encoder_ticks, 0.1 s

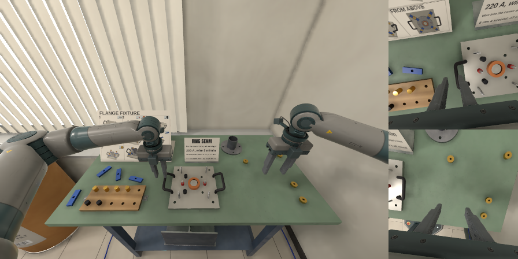R joints 79 63 -72 124 -89 100 -120, 488 -338 297, 0 0 -100, 0 -100 0, 66. L joints 81 39 -84 121 84 -94 82, 509 153 241, 1 0 -100, 0 -100 0, 28. Torso joints 716. Base. Head 0 35. Camera 143 -1 757, 81 0 -58, 0 -100 0
2950,2769,1231,3458,1032,3180,681,66,2973,2489,1094,3424,3002,980,2978,28,716,0,0,2048,2048,2451

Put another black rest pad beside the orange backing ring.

2950,2768,1231,3457,1031,3181,681,66,2963,2607,1103,3489,3008,985,2925,28,716,0,0,2048,2048,2451
